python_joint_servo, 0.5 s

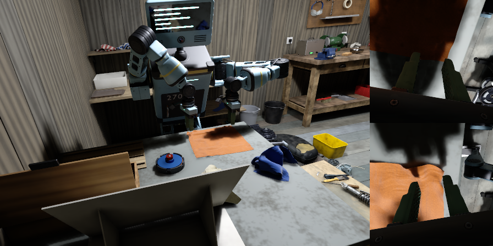R joints 167 -5 -131 126 -59 34 172, 321 -14 46, 1 0 -100, -97 -24 -1, 33. L joints 128 60 -103 144 -92 83 -7, 325 223 47, -1 -1 -100, -100 1 1, 33. Torso joints 363. Base. Camera 1360 -221 558, -90 16 -42, 20 98 -7
right.servo_j([2.918, -0.095, -2.285, 2.201, -1.027, 0.594, 3.009])
right.gripper.move(0.033)
left.servo_j([2.232, 1.042, -1.795, 2.509, -1.607, 1.445, -0.125])
left.gripper.move(0.033)
torso.move(0.363)
base.move(0.000, 0.000, 0.000)

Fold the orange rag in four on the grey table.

right.servo_j([2.906, -0.168, -2.372, 2.196, -1.043, 0.485, 3.010])
left.servo_j([2.164, 1.018, -1.836, 2.515, -1.709, 1.413, -0.086])
